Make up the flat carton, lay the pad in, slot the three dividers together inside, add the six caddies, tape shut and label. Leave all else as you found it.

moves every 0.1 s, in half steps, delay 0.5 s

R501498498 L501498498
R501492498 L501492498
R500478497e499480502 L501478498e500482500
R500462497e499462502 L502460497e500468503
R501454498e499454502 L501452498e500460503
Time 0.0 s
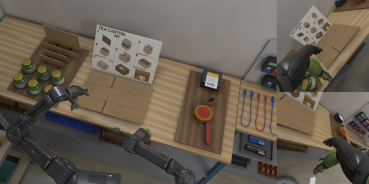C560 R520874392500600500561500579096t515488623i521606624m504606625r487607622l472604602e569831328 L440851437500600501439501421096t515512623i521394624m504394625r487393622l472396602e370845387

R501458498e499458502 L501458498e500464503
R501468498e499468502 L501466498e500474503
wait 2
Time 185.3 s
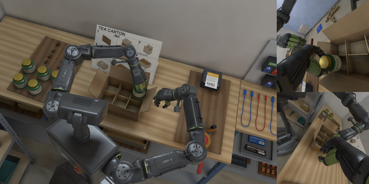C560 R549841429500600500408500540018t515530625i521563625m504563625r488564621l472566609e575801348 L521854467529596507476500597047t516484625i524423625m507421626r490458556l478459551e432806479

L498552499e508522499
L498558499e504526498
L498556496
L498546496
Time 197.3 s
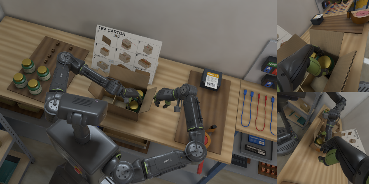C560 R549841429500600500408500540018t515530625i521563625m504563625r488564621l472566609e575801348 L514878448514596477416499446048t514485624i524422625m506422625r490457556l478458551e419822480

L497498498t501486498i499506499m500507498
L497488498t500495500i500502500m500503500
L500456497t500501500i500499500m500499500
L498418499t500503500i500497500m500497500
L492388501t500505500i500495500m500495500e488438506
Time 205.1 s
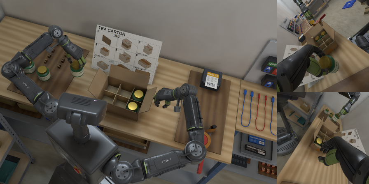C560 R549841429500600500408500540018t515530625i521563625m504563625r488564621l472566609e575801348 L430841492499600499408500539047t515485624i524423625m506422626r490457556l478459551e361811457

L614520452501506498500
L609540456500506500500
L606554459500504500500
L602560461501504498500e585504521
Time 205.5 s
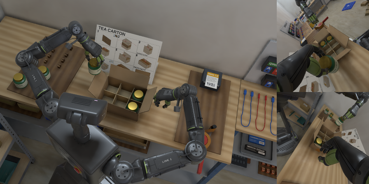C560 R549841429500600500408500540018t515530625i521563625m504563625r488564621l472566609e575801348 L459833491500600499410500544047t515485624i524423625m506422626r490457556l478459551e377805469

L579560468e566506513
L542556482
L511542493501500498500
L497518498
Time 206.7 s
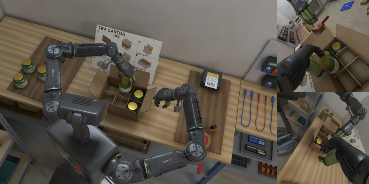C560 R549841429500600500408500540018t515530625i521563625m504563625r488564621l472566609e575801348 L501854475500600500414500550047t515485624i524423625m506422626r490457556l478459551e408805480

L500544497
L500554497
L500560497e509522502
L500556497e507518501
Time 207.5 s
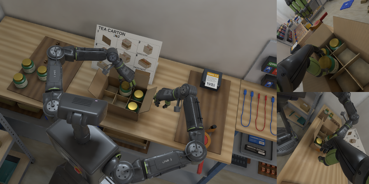C560 R549841429500600500408500540018t515530625i521563625m504563625r488564621l472566609e575801348 L502866475500600500413500550047t515485624i524423625m506422626r490457556l478459551e409811480

hold
hold
L498500499t500486498i500506499m500507498
L498490499t500495500i500502500m500502500
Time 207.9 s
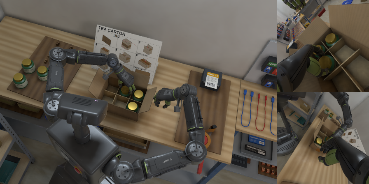C560 R549842429500600500408500540018t515530625i521563625m504563625r488564621l472566609e575801348 L502878475500600500413500550047t515485624i524423625m506422625r490457556l478459551e410814480

L498462499t500501500i500499500m500499500
L498426499t500503500i499497500m500497500
L494394498t500505500i500495500m500495500
L484382500t500506500i500492500m500493500r500502504l500500503e485452496
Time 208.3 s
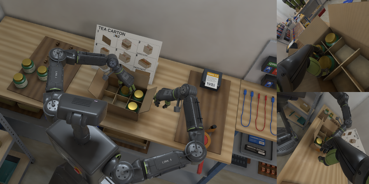C560 R549841429500600500408500540018t515530625i521563625m504563625r488564621l472566609e575801348 L502879475501600500413500550047t515486624i524424625m506422625r490457556l478459551e410814480

L452400516r500501504l500501503
L415430530r500502507l501502506
L391460542l500501504
L380480546r500500504l500500503
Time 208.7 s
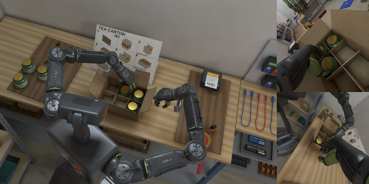C560 R549842429500600500408500540018t515530625i521563625m504563625r488564621l472566609e575801348 L502871475500600500413500550049t515486624i524423625m506421625r490457556l478459551e409812480

L379488547r500500502l500500502e418506469
L380490546r500500502
L381488544
L380492543499500502500r500500502l501500501
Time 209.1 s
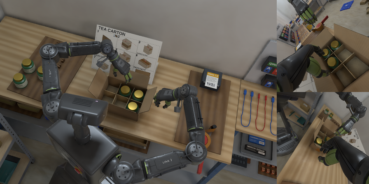C560 R549841428500600500408500540018t515530625i521563625m504563625r488564621l472566609e575801348 L492851479500600500413500550062t515492624i524415625m506415625r490459560l478460554e400805478

L377498541499498502500r500501501
L376506535499496502500
L377514528500492500500l500500501
L376522522500490500500
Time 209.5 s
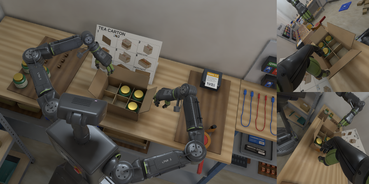C560 R549841429500600500408500540018t515530625i521563625m504563625r488564621l472566609e575801348 L466847489501600501413500550062t515492624i524415625m506414625r490459564l478460558e381807471

L376528519500490503500
L378528516500488503500
L378530516500488500500
L378530516500488500500
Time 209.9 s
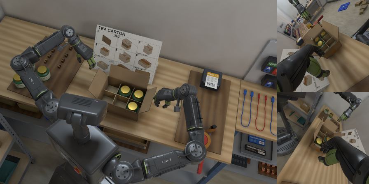C560 R549841429500600500408500540018t515530625i521563625m504563625r488564621l472566609e575801348 L440847498501600500413501548062t515492624i524415625m506414625r490460566l479460559e367810462

Re500500500 L378530516500488503500e483510476
L382532517500488503500
L400542513502492501500
L420550508502496501500
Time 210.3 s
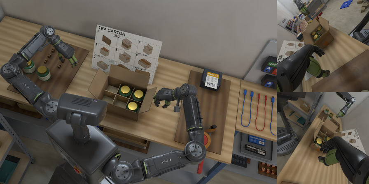C560 R549841429500600500408500540018t515530625i521563625m504563625r488564621l472566609e575801348 L412853502500600500409500541062t515492624i524415625m506414625r490460566l479461560e357813452

L442546506
L461538505
L482520501
hold
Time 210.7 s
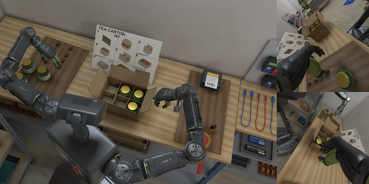C560 R549841429500600500408500540018t515530625i521563625m504563625r488564621l472566609e575801348 L389859506500600500406500534062t515492624i524415625m506414625r490460566l479461560e353814446

hold
L500498497
L500498497
L501506498
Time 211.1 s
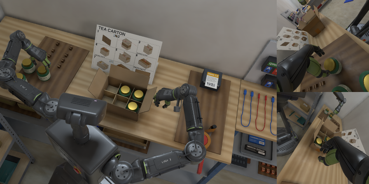C560 R549841429500600500408500540018t515530625i521563625m504563625r488564621l472566609e575801348 L372871508500600500405500531062t515492624i524415625m506414625r490460566l479461560e353814447

L501518496
L501528496
L499530494
L499522494
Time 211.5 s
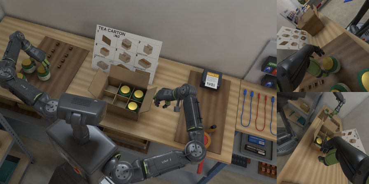C560 R549841429500600500408500540018t515530625i521563625m504563625r488564621l472566609e575801348 L371872508500600500405500531062t515492624i524415625m506414625r490460566l479461560e354814447

hold
L501500498
hold
hold
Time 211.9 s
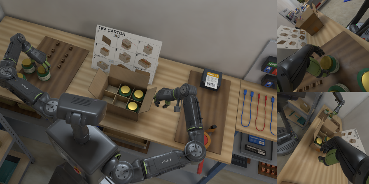C560 R549841429500600500408500540018t515530625i521563625m504563625r488564621l472566609e575801348 L371877508500600500405500531062t515492624i524415625m506414625r490460566l479461560e354814448

Lt500488500i500512500m500512500
hold
Lt500489500i500512500m500512500
Lt500498499i500501499m500501499
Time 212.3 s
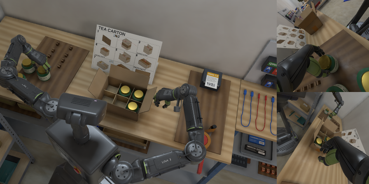C560 R549841429500600500408500540018t515530625i521563625m504563625r488564621l472566609e575801348 L371879508500600500405500531062t515492624i524415625m506414625r490460566l479461560e354814448

L500496497t501490499i499502499m500503499r500499498l500500499
Lt502483498i499505499m500505498r500500497l500500497
Lt501481497i499508499m500508498l501500497
L501494496t501481497i499510499m500510498r500500497
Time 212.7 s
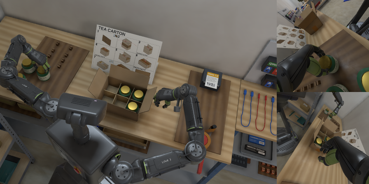C560 R549841429500600500408500540018t515530625i521563625m504563625r488564621l472566609e575801348 L371879508500600500405500531050t515487625i524423626m506422626r490460566l479461560e354814448

L505480494500498500500r500500497l501499498
L512458491l500500498
L534442479500496500500r500500497l500500498
L572436460500494500500l500500498
L598434447500492500500e473510453
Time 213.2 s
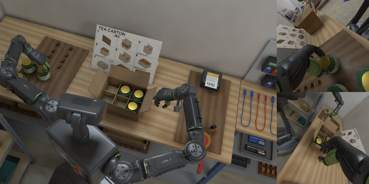C560 R549841429500600500408500540018t515530625i521563625m504563625r488564621l472566609e575801348 L371879508500600500405500531049t515486625i524422625m506422626r490460564l478460558e354814448

L606434443500490500500r500499498l500499498e482512468
L606434446498490499500
L606434446500490497500
L604436445500490497500r499499498l500499498
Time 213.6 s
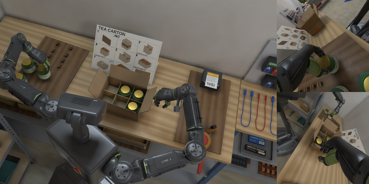C560 R549841429500600500408500540018t515530625i521563625m504563625r488564621l472566609e575801348 L375872507500600500404500529048t515485624i524423625m506422626r490460560l479460555e352814445

L604436445498490499500
L606436443498490499500
L606434443500490500500r500498499
L606438446500490500500
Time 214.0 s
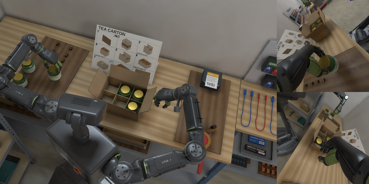C560 R549841429500600500408500540018t515530625i521563625m504563625r488564621l472566609e575801348 L396859496499600500403499523048t515485624i524423625m506422626r490459558l479459553e347816437

L608442447498490499500
L612456445498488499500
L618476447501486498500
L621494450501486498500
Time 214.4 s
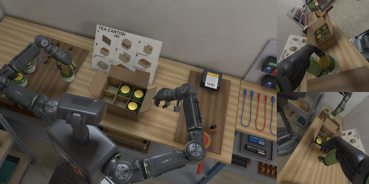C560 R549841429500600500408500540018t515530625i521563625m504563625r488564621l472566609e575801348 L419845484500600500401500516048t515485624i524423625m506422626r490459556l478458551e348815438

L624500452501484498500
L621514453500486500500e596476572
L617536455498488499500
L612552458501490498500
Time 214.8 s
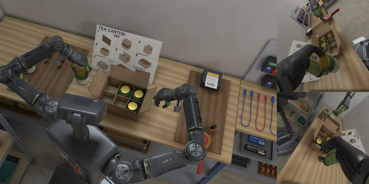C560 R549841429500600500408500540018t515530625i521563625m504563625r488564621l472566609e575801348 L443834473499600500400499508048t515485624i524423625m506422626r490457556l478458551e356811450

L606564459501490498500
L584564467501492498500
L546560480
L513544493
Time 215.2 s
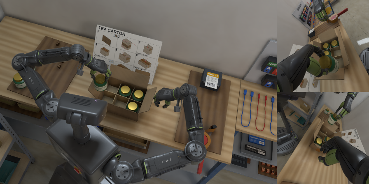C560 R549841429500600500408500540018t515530625i521563625m504563625r488564621l472566609e575801348 L466834465500600500400500499048t515485624i524423625m506422626r490457556l478458551e374807467

hold
L497502500
hold
hold
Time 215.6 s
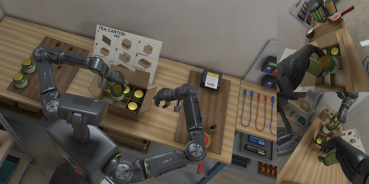C560 R549842429500600500408500540018t515530625i521563625m504563625r488564621l472566609e575801348 L492848455500600500400500492048t515485624i524423625m506422626r490457556l478458551e396807477

hold
L501504498t500482497m500510497
L502510497
L504522498
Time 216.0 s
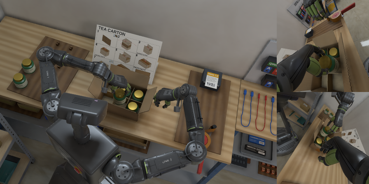C560 R549841429500600500408500540018t515530625i521563625m504563625r488564621l472566609e575801348 L494854454500600500400500492048t515485624i524423625m506422626r490457556l478458551e398810478

L504530498
L502538497
L500544497
L498554499e503518500
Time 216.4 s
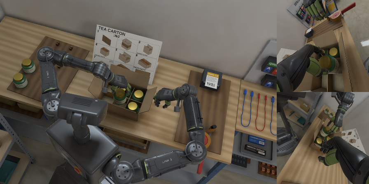C560 R549841429500600500408500540018t515530625i521563625m504563625r488564621l472566609e575801348 L494854454500600500400500492048t515485624i524423625m506422626r490457556l478458551e398810478

L498560499e503518500
L500556497
L500544497
L500530497
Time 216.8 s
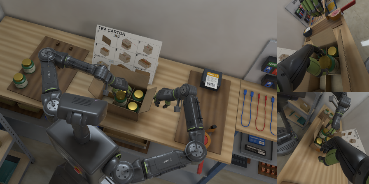C560 R549841429500600500408500540018t515530625i521563625m504563625r488564621l472566609e575801348 L495861454500600500400500492048t514485624i524423625m506422625r490457556l478458551e399813478

L500516497
L500506497
hold
hold
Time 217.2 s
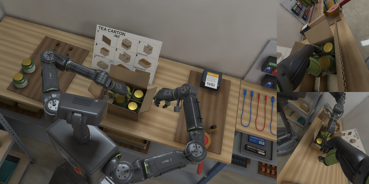C560 R549841429500600500408500540018t515530625i521563625m504563625r488564621l472566609e575801348 L495874454500600500400500492048t514485624i524423625m506422625r490457556l478458551e399817478

L500496497t501491499i500504499m500505499
L500484497t501500500i500501500m500501500
L498458499t500502500i500498500m500498500
L498426499t500504500i500496500m500496500
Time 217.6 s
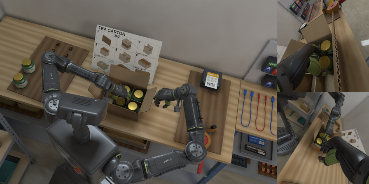C560 R549841429500600500408500540018t515530625i521563625m504563625r488564621l472566609e575801348 L495879454500600500400500492048t514486624i524423625m506422625r490457556l478458551e400820478

L496398499t500506500i500492500m500492500r500501502l500501501
L486386505t500504500m500494500r500502506l501503503
L452402519r500501504l501502505
L418432533r500503504
L393460543r500501505l500500502
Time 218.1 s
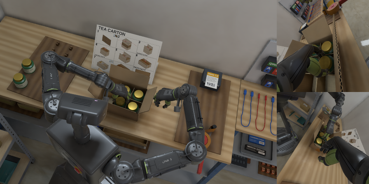C560 R549842429500600500408500540018t515530625i521563625m504563625r488564621l472566609e575801348 L495875454500600500400500491050t515487624i524423625m506422625r490457556l478458551e399818478

L382480547l500499503
L380488546
L380490543499500502500r500500502l500500503
L380490543
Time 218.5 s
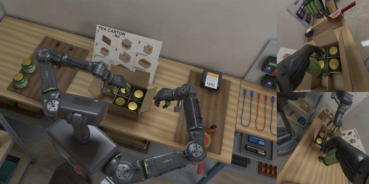C560 R549841429500600500408500540018t515530625i521563625m504563625r488564621l472566609e575801348 L491854456500600500400500492061t515492624i524415625m506415625r490459560l479461554e393810476

Re500500500 L381490541r500500501e427516412
L380494536500504500500e440518417
L380502533500508500500e454520423
L377510528502512501500e463518428
